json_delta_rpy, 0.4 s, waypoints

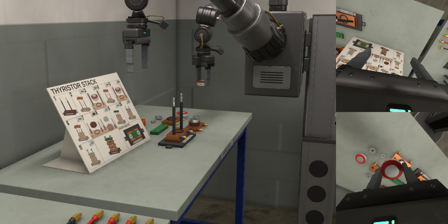R 383 -277 197, 0 -1 -100, -77 64 0, 54. L 449 311 328, 0 0 -100, 0 100 0, 110. Base. Camera -77 1574 487, 31 -92 -22, -95 -32 0

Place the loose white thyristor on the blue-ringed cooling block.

{"right": {"position": {"x": 17.0, "y": 147.1, "z": 38.9}, "rotation": {"roll": 0.2, "pitch": 0.0, "yaw": 0.1}, "grip": 0.40}, "left": {"position": {"x": -0.3, "y": 0.0, "z": 0.0}, "rotation": {"roll": -0.1, "pitch": 0.0, "yaw": 0.0}}, "base": {"forward": 0.2, "left": 0.0, "turn_left": 0.0}}
